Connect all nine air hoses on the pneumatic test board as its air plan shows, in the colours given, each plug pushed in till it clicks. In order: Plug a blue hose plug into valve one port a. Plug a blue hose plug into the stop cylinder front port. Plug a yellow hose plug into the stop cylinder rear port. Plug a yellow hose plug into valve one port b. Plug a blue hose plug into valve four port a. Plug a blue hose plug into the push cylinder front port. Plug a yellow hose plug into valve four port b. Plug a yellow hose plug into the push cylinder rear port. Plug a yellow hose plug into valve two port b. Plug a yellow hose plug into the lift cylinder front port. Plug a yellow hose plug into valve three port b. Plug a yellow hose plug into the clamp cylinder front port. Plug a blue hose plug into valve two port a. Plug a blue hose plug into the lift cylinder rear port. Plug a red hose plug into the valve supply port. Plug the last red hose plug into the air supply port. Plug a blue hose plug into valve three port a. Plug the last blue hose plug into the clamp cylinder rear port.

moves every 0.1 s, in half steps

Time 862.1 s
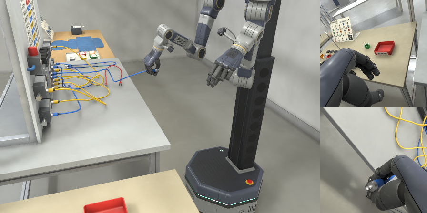C526 R493629623521593531412531465000t515543621i523549624m507550622r490543556l478542551e554611663 L550594497467594498555521581027t515474624i523432625m506432626r490459566l478461560e598613561

R499452516480530500500t503516493i498490496m499493497r500501500
R499452516480530500500
R500452515480530500500
R500452515478530501500t503517493i497490496m499492497
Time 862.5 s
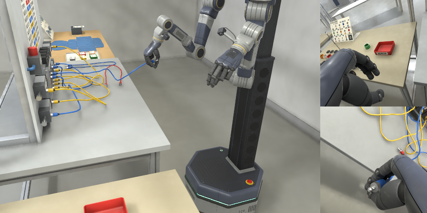C526 R493619625525596511406527481000t515543622i524548624m507550623r490543556l478542551e553610662 L550594497467594498555521581027t515474624i523432625m506432626r490459566l478461560e598613561

R500450515479530503500
R500450515479528503500t502510496i498493497m499495498l500500499
R501452517480528505500t501505499i498495499m499497499
R501452517480530505500t501507498
